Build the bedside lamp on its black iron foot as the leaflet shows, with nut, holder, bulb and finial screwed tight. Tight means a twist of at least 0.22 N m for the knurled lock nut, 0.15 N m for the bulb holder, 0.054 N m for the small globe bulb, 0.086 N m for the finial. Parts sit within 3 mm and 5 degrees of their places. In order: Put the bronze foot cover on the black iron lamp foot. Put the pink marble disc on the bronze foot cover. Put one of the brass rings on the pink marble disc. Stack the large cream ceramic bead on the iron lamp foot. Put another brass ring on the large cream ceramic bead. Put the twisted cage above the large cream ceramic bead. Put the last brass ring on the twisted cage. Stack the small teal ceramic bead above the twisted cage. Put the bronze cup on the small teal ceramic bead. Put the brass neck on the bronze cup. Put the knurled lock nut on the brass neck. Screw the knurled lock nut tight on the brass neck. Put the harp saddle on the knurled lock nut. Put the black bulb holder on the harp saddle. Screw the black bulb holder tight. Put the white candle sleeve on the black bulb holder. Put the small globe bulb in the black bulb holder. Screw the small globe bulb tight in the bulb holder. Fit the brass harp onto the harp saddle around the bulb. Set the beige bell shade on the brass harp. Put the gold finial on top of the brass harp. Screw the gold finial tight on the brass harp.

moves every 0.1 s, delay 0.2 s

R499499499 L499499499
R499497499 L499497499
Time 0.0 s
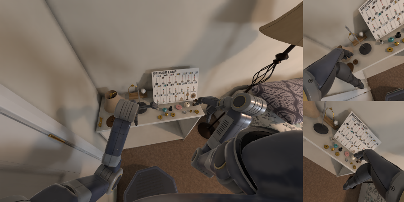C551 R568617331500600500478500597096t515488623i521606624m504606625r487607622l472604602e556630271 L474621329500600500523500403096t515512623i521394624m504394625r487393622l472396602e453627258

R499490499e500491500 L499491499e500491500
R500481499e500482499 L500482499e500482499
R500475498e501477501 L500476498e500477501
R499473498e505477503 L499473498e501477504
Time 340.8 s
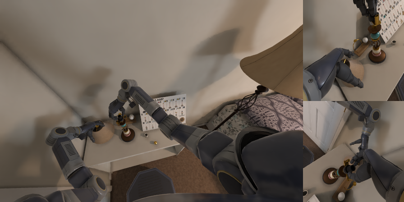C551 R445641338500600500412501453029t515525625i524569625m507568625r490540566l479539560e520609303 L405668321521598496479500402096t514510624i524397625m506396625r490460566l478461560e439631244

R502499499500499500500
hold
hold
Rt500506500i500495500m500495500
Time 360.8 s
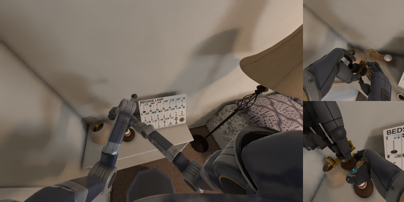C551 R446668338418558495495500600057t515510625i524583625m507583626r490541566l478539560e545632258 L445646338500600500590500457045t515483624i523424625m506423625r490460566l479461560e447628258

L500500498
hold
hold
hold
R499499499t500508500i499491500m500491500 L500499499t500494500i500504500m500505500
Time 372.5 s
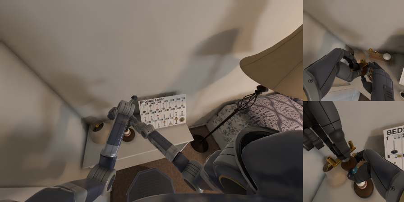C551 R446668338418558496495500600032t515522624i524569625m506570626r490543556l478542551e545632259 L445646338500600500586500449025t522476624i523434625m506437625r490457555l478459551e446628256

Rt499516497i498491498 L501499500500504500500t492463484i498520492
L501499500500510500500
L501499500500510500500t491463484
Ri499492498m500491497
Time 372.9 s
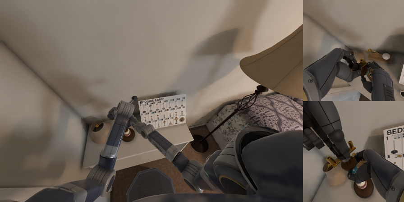C551 R446668338418558495495500600032t515522624i524569625m506570626r490543556l478542551e545632259 L445646338500600500584500446025t522475624i523434625m505437625r490457555l478459551e446629255

Rt500515497 Lt490463484
Rt500514497
Lt489463484
Rt499513497i499493498m500492497 L501499499501505500500
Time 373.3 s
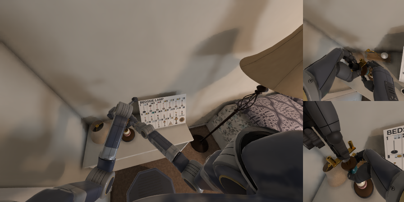C551 R446668338418558495495500600032t515522625i524569625m506570626r490543556l478542551e545632259 L445646338500600500581500441025t521475624i523434625m505437625r490457555l478459551e446629254

L501499499500510500500
L501499500500511500500
Rt500516496i498492498m500491497 Lt491463484
Rt500518496i498490498m500489497
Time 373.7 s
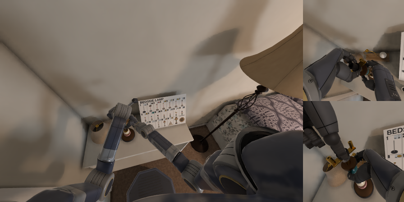C551 R446668338418558495495500600033t515522625i524569625m507570625r490543556l478542551e545632259 L445646338500600500577500436025t518475624i523434625m505437625r490457555l478459551e445629252

Rt500519495
Ri499489497
L501499499500506499500
Rt500518496 L501499499500514499500
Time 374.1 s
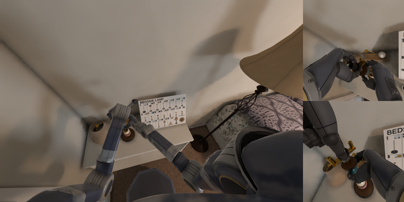C551 R446668338418558495495500600032t515522624i523569625m507570626r490543556l478542551e545632259 L445646338499600500574500432025t517475624i523434625m505437625r490457555l478459551e445630252

Rt500517496i498491498 L501499499500515500500t491463484
L501499499500509500500
hold
hold
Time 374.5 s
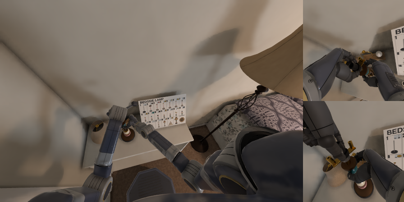C551 R446668338418558495495500600032t515522624i523569625m507570626r490543556l478542551e545632259 L445646338500600500563500422025t516475624i523434625m505437625r490457555l478459551e444630249

L501499499500510500500
Rt500516496i499491498m499490497 L501499499500518500500
L501499499500513500500
Lt504471489i497521492
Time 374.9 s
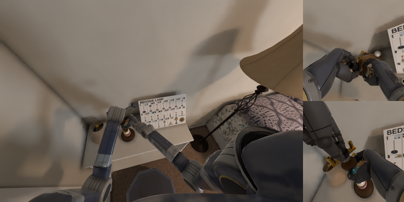C551 R446668338418558495495500600032t515522624i523569625m507570626r490543556l478542551e545632259 L444647338500600500556500417024t512474624i524434625m505438625r490457555l478459551e444631248

L503499499500502500500
Rt500517496 Lt507472490m500516492
L503499499500502500500
L503499499500506500500t508472490i497522492
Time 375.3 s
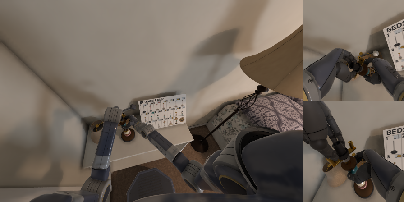C551 R446668338418558496495500600032t515522624i523569625m506570626r490543556l478542551e545632258 L444646338500600500549500413018t504469622i523434625m505439624r490457555l478459551e443631246

L503499499500509500500t509471489
hold
L503500499501503499500t509470488
hold
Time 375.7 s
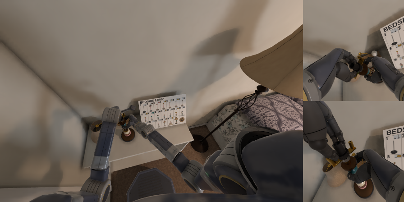C551 R446668338418558496495500600032t515522624i523569625m506570626r490543556l478542551e545632258 L444646338500600499544500410018t506470622i523434625m505440625r490457555l478459551e443631246

Lt510470488i498523491
Rt499513497i499493498m500492497 Lt508477493i498518494m500511494
Rt500504499i500498499m500497499 Lt502492498i499506498m500504498
Rt500499500i500501500m500501500 L504500500500500500500t499501500i499499500m500498501
Rt500498500i500502500m500502500 Lt499502500i499498500m500496501
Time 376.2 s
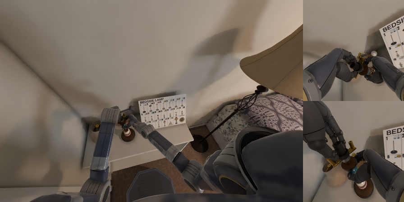C551 R447668339418558496495500600032t515522624i523569625m506570625r490543556l478542551e545632259 L444646338500600500542500409018t508471623i524434625m505441624r490457555l478459551e443631245

R501499498t500497500i500503500m500503500 Lt500503500i499497500m500495501
R508498499t500496500i500504500m500504500 L503497499500495500500t500504500i499496500m500494500
R517496500t500489500i500513500m500512500r500500503l500500503 L502492499500489500500t505511501i500490500m501485500r500502504l500501504
R525495501t500491500i500513500r500499504l500499503 L501485499500488500500t507510501i501494500m502484499l500501503
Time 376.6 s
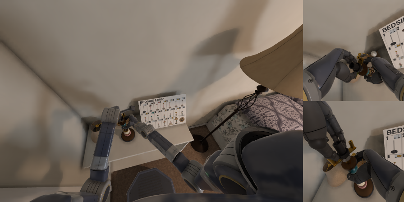C551 R447668338418558495494500600039t515519624i524573625m506574626r490543556l478542551e545632259 L445646338500600500543500410025t506474623i523431625m504436625r490457555l478459551e443631245

R528494501t500494500i500508500m500507500r500498507l501498506 L501479498500491500500t507506501m502490500r500502507l501502506
R525495500i500501500r500499504l500499504 L498475497500495500500m501498500l501500503
R520496500r500501504l500500503 L492474495m500502501r500500502l500500503
R511498500m500499500r500500502l500500502 L479478490501501499500r500500502l500500502
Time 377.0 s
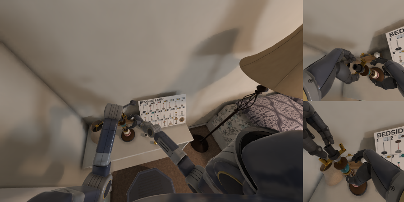C551 R457666338418558495495500600059t515510624i524585625m506584626r490541561l479540555e548632253 L445639338500600500556500417046t513483624i524424626m506422625r490459561l478460556e443630250

R503499500r500500502 L466487485501502498500t501500500r500500502
L459502481502504496500
Rr500499501l500500501 L458515481504507494500r500500502l501500501
Rr500499501 L458522481504507494500l501500501
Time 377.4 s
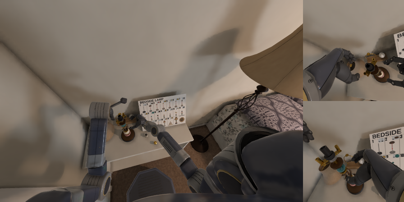C551 R461665339418558495495500600058t515510624i524584625m506583626r490541564l478540558e549632250 L434632333502600501554500416044t514483624i524424626m506423626r490459564l478460558e442630251

L459523481504507494500
Rr500500501l501499501 L462522482503507494500r500501501
L465521484503506495500
L472516488502504496500
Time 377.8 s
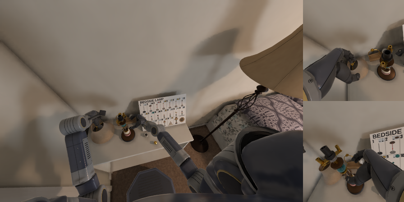C551 R461665339418558495495500600058t515510624i524584625m506583626r490540565l478540559e549632251 L416641326513599506545500411044t515483624i524424626m506423626r490459566l479461559e442632238

L481511491502503497500
L491505495
hold
hold
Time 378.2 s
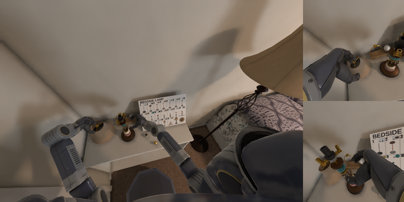C551 R461665339418558495495500600058t515510624i524584625m506583626r490540566l479539560e550632251 L405648321519598508539500408044t515483624i524424626m506423626r490460566l479461559e443632235

hold
hold
R503505497501500496500t500504500i500496500m500495500
R507512495502500490500t500505500i500495500
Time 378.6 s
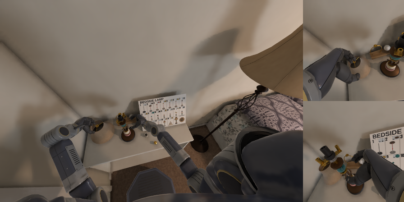C551 R461665339418558495495500600058t515510624i524584625m506583626r490540566l479539560e549632251 L405648321519598508539500408044t515483624i524424626m506423626r490460566l479461559e443632235

R509517493503500486500t500505500i500495500m500495500
R510519493503501485500t500504500i500495500m500496500
R510520493503501484500t500499500i500499500m500499500
R510520493504500484500t500508499i500496499m500495498r500500499l500500499
